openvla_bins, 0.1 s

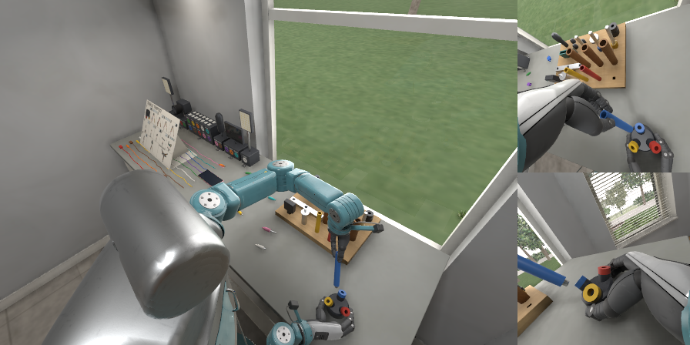R 252 432 773, 53 -25 81, 84 31 -45, 61, tips 15 7 125, 24 84 126, 6 83 125. L 249 260 753, 3 97 23, -9 23 -97, 9, tips 16 -35 124, 24 -59 125, 6 -59 125. Base. Camera 863, -6 -76 -65

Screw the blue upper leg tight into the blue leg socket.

128 128 128 127 111 114 120 129 135 126 128 124 127 128 125 127 128 129 128 128 128 128 0 128 128 128 128 128 128 128 128 128 128 128 128
